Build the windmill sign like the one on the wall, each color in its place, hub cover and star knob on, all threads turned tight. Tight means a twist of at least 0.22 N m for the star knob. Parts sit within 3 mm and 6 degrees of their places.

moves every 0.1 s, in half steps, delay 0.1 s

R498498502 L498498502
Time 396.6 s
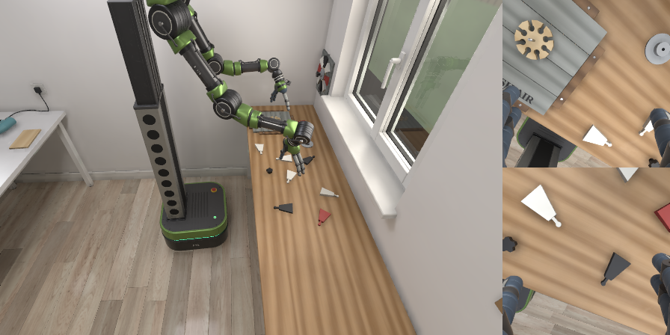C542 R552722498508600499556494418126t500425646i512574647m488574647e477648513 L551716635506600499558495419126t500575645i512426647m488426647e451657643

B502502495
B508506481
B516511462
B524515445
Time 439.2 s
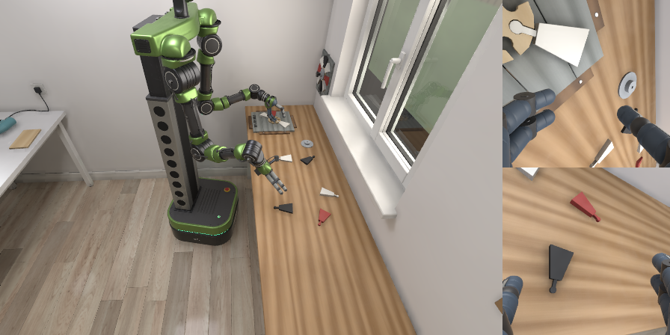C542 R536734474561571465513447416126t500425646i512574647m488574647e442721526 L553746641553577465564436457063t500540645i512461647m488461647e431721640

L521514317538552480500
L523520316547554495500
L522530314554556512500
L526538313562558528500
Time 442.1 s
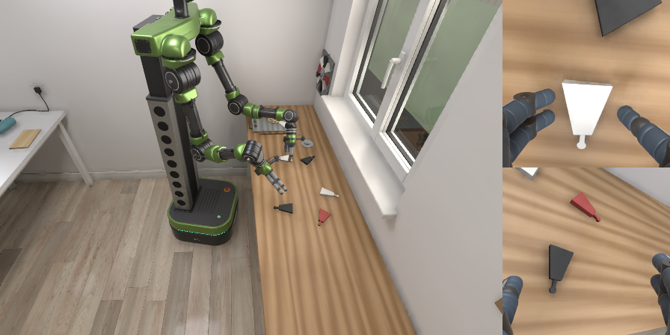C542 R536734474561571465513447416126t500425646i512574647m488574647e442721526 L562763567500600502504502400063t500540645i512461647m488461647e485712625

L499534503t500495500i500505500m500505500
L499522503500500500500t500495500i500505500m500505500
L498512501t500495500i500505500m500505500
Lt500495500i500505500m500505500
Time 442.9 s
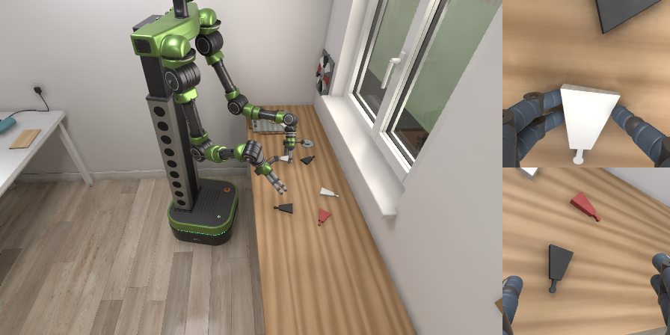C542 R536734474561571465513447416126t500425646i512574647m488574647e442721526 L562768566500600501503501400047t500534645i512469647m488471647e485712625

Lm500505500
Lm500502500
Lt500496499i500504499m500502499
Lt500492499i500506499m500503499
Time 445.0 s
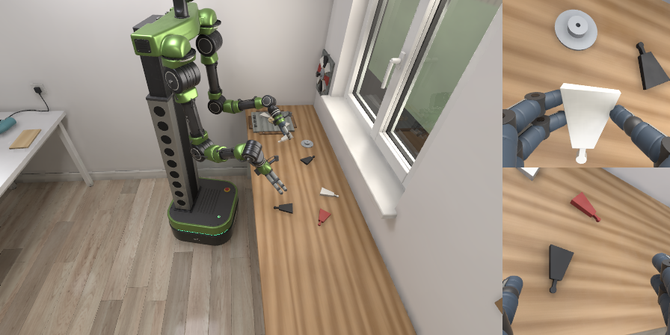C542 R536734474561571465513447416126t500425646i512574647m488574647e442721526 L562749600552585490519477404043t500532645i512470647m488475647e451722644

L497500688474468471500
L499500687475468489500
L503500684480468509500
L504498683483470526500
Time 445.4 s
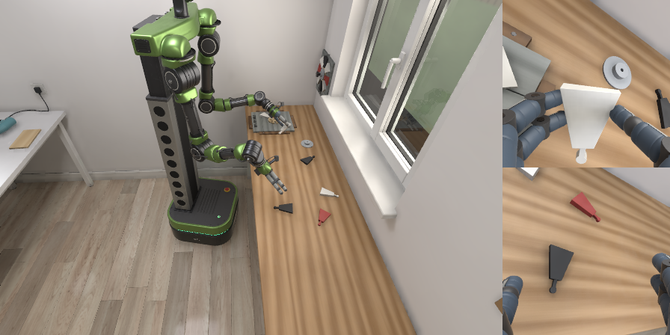C542 R536734474561571465513447416126t500425646i512574647m488574647e442721526 L562748629567574489529460413043t500532645i512470647m488475647e434722645

L506498683488470548500
L507496685492468566500
L507496685496466579500
L506498683500464584500
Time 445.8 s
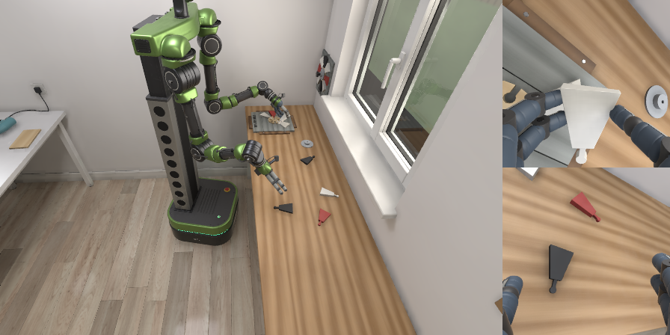C542 R536734474561571465513447416126t500425646i512574647m488574647e442721526 L563748653553584491547462421043t500532645i512470647m488475647e444722645

L505512664506466582500
L505530639507470573500
L503550600507478554500
L501562563505486536500i500508498m500506498
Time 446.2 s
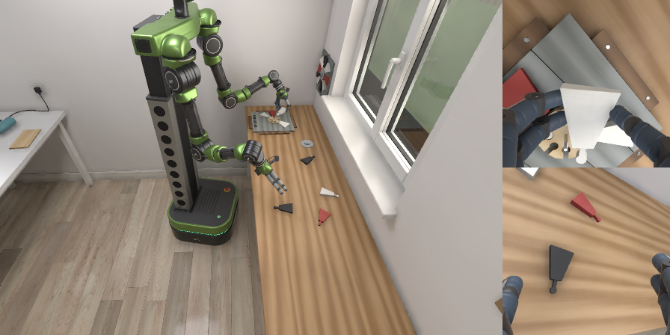C542 R536734474561571465513447416126t500425646i512574647m488574647e442721526 L563752681511599498573491432043t500532645i512470647m488475647e467720656

L500552532
L498536513
hold
L498506501
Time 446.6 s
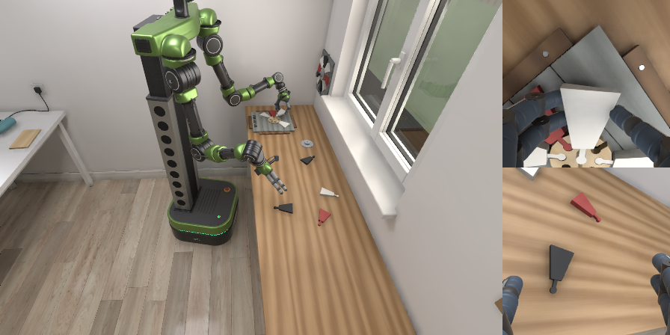C542 R536734474561571465513447416126t500425646i512574647m488574647e442721526 L563760687499600500576501435042t500532645i512471647m488475646e474717660

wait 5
L497498499
L497498497
hold
hold
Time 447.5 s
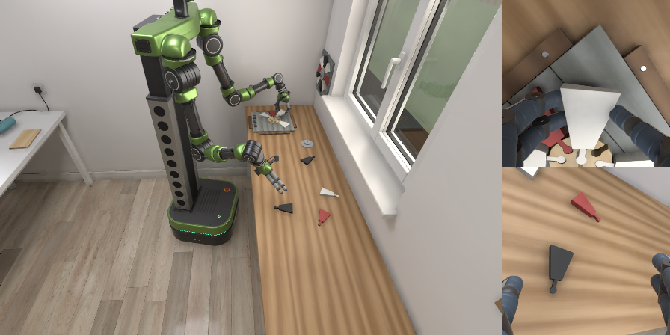C542 R536734474561571465513447416126t500425646i512574647m488574647e442721526 L563760687499600500576501435042t500532645i512471647m488475646e474717659

hold
hold
L500502500
L500506500
L500510500502500499500
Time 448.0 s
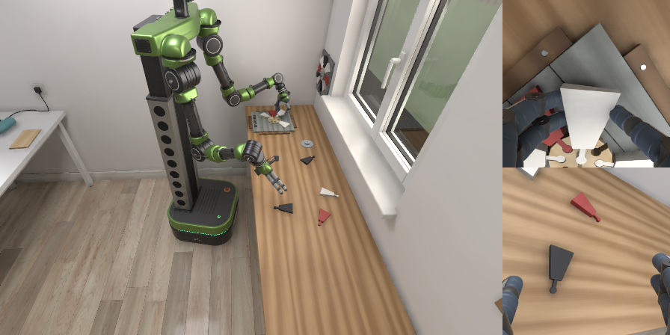C542 R536734474561571465513447416126t500425646i512574647m488574647e442721526 L563760687499600500576501435042t500532645i512471647m488475646e474717659

L500512500
L499512498
L497510499
L498506501
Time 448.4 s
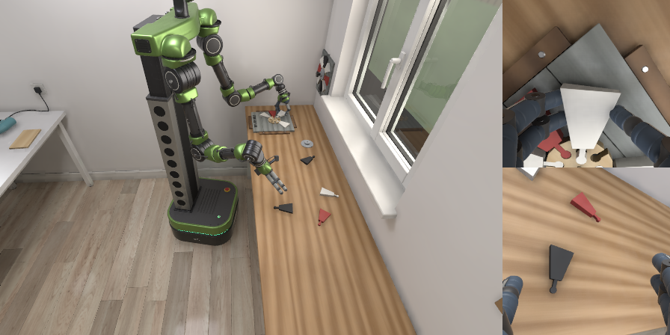C542 R536734474561571465513447416126t500425646i512574647m488574647e442721526 L563762687499600501576501435042t500532645i512471647m488475646e474717659

hold
L499500503
L501500502
L500500500
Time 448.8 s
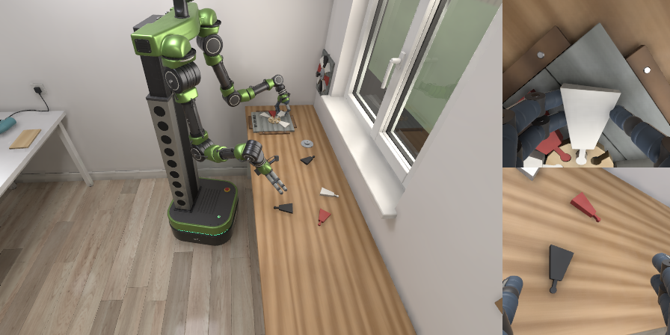C542 R536734474561571465513447416126t500425646i512574647m488574647e442721526 L563763687499600501576501435042t500532645i512471647m488475646e474717659

L499500498
L499502498
L497502499
hold
hold
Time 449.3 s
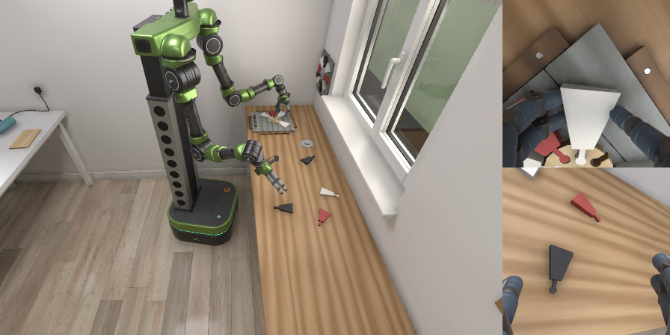C542 R536734474561571465513447416126t500425646i512574647m488574647e442721526 L564764687500600501576501435042t500532645i512471647m488475646e474717659

L498500501
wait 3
L497500499
L497502499t500494499i500506498m500504499
L497504499t500498500i500502500m500502500
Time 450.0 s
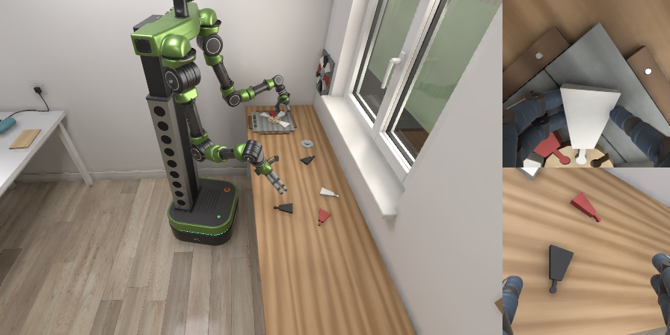C542 R536734474561571465513447416126t500425646i512574647m488574647e442721526 L564764687500600501576501435042t500532645i512471647m488475646e474717659

L498506501t500501500i500499500m500499500
Lt500502500i500498500m500498500
L498498501t500503500i500497500m500497500
L498484501t500503500i500496500m500496500
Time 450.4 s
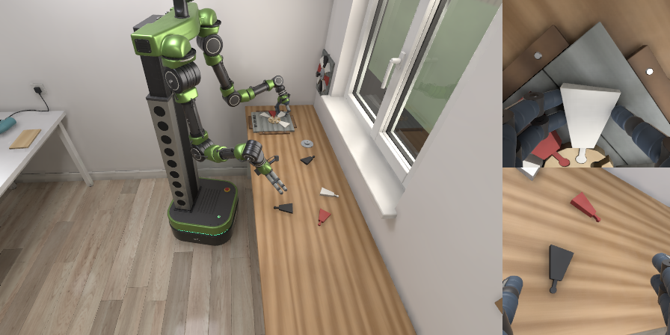C542 R536734474561571465513447416126t500425646i512574647m488574647e442721526 L563765687500600501576501435046t500534645i512469647m488474646e474717659

L499466496m500493500
L501442485499500492500t500500501m500494500
L504426465498502482500t500502500i500496500m500493500
L509430430495504464500t500504500i500495500m500493500
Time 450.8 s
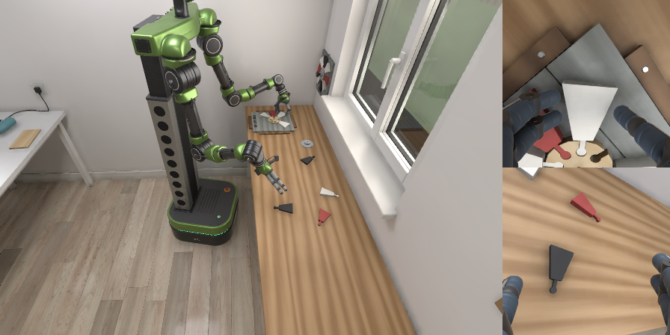C542 R536734474561571465513447416126t500425646i512574647m488574647e442721526 L564761686500600501576501435053t500537645i512466647m488468646e474717659

L514448395491508446500
L518470362489510432500
L522486340488512422500
L525494328489512420500
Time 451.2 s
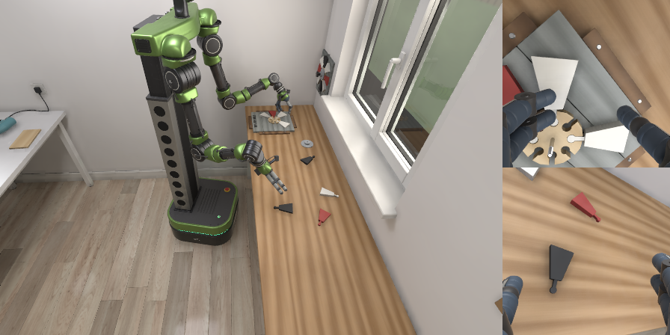C542 R536734474561571465513447416126t500425646i512574647m488574647e442721526 L566752673523597498572481433062t500540645i512461647m488461646e464721653

L526500326491512421500
L528502325495510432500
L528504325498508448500
L530504324502508468500
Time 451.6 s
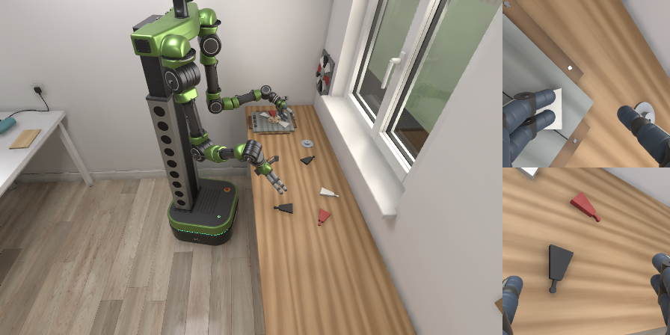C542 R536734474561571465513447416126t500425646i512574647m488574647e442721526 L572751646559580490553452430062t500541645i512461647m488461646e445722645

L531506324504510486500
L535508321507510502500
L537512320511512520500
L539516320512512538500
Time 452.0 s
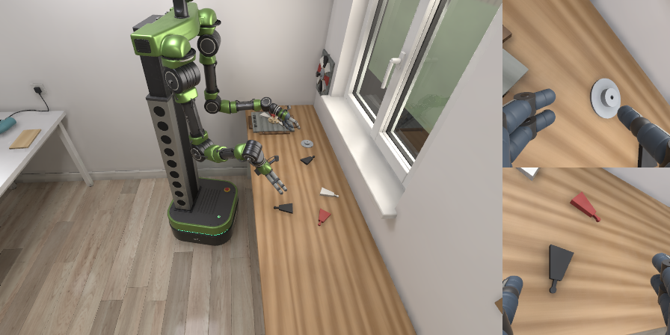C542 R536734474561571465513447416126t500425646i512574647m488574647e442721526 L577752619568572489544448427062t500541645i512461647m488461646e445722646

L541518321516512556500
L542522323516510568500
L540524330518508574500
L536522339516508575500
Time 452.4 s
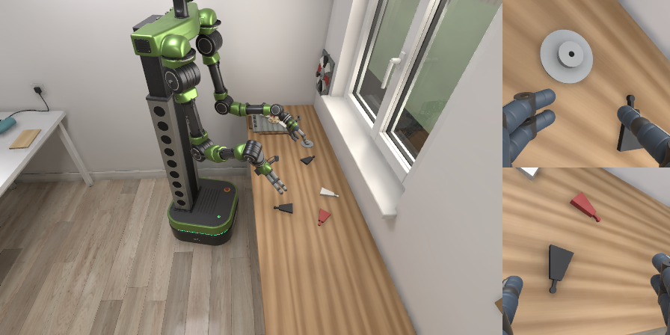C542 R536734474561571465513447416126t500425646i512574647m488574647e442721526 L583756591548587491550465421062t500541645i512461647m488461646e466720639

L533518355514508571500
L524510385510508558500
L516504419508506544500
L506500454502504527500
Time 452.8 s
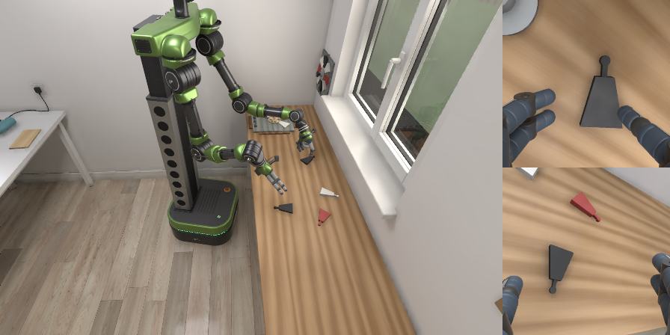C542 R536734474561571465513447416126t500425646i512574647m488574647e442721526 L588760568512599498554492417062t500541645i512461647m488461646e494706622

hold
hold
hold
hold
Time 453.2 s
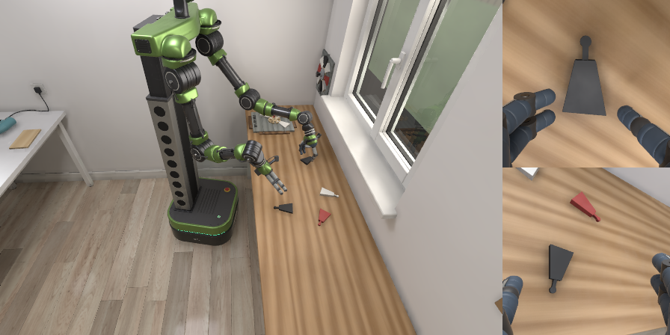C542 R536734474561571465513447416126t500425646i512574647m488574647e442721526 L589760562500600499554499416062t500541645i512461647m488461646e503698617

hold
hold
hold
L499498504
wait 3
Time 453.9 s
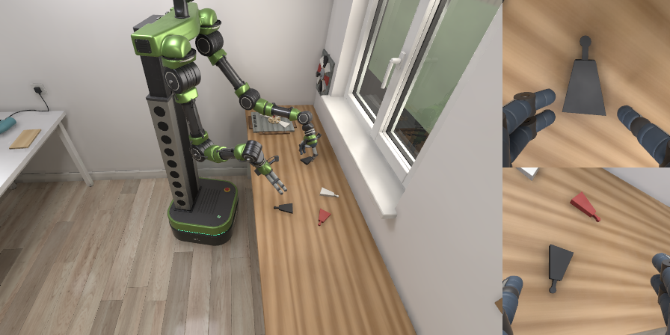C542 R536734474561571465513447416126t500425646i512574647m488574647e442721526 L589760562500600499554499416062t500541645i512461647m488461646e503698617

hold
L497502503
L497506503
L495518504
L495530504500502500500
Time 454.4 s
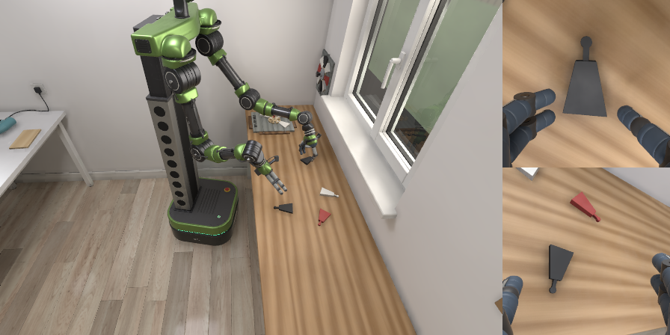C542 R536734474561571465513447416126t500425646i512574647m488574647e442721526 L589761562500600499554499416062t500541645i512461647m488461646e503698617

L497538503
L497540503t500496500i500504500m500504500
L499532503t500495500i500505500m500505500
L499522503t500495500i500505500m500505500
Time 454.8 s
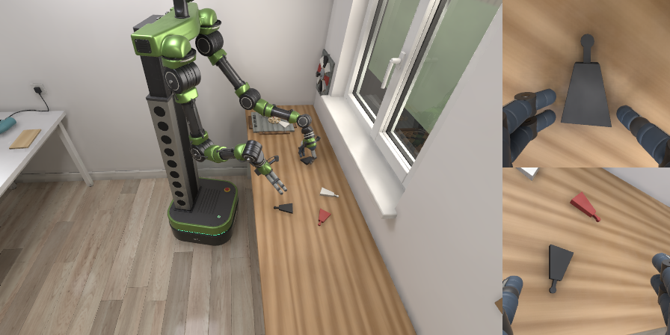C542 R536734474561571465513447416126t500425646i512574647m488574647e442721526 L589767563500600499553499415059t500539645i512462647m488463646e503698617

Lt500495500i500505500m500505500
Lt500495500i500505500m500505500
Lt500495500m500505500
Lt500495500i500505500m500505500
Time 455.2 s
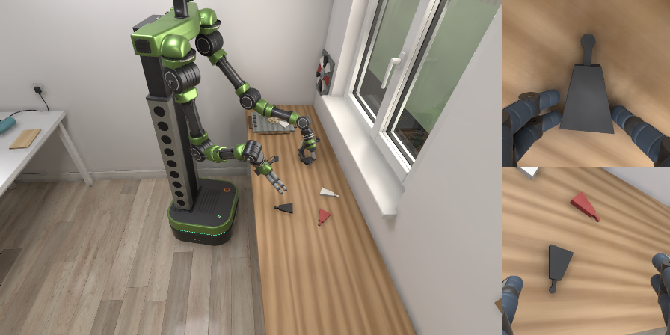C542 R536734474561571465513447416126t500425646i512574647m488574647e442721526 L589769563500600500553500415049t500533646i512466647m488468646e504697617

Lt500501500i500505500m500499500
Lt500501500i500505500
Li500505500
Li500505500
Li500505500
Li500505500
Li500505500
Li500505500
Li500505500
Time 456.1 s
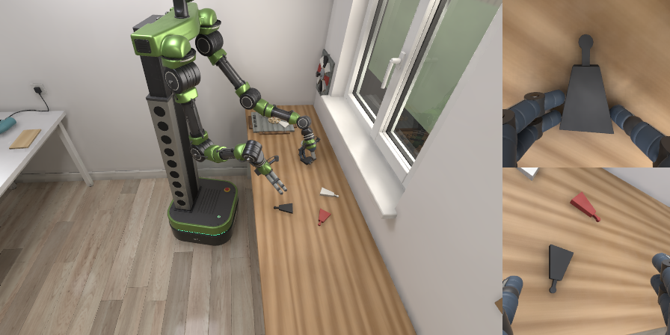C542 R536734474561571465513447416126t500425646i512574647m488574647e442721526 L589769563500600500553500415047t500533646i512471647m488467647e504697616

Li500505500
L496498501i500505500
L496492501i500505500
L496478501i500506500
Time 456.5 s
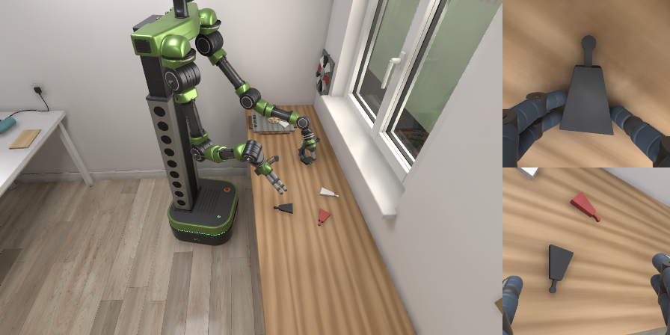C542 R536734474561571465513447416126t500425646i512574647m488574647e442721526 L589769563500600500553500415046t500533646i512472647m488467647e504697616

L496450508499506496500i500506500
L493422517499514490500i500506500
L488408540496536476500i500506500
L480410563497558463500i500506500
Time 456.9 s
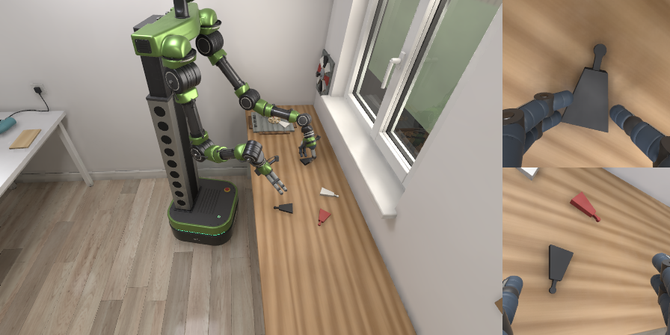C542 R536734474561571465513447416126t500425646i512574647m488574647e442721526 L589763563502600499551498414042t500533646i512479647m488467647e502700618

L472434589502582447500i500506500
L467460607508600432500i500506500
L463484619517610423500i500506500
L462494624528612417500i500506500
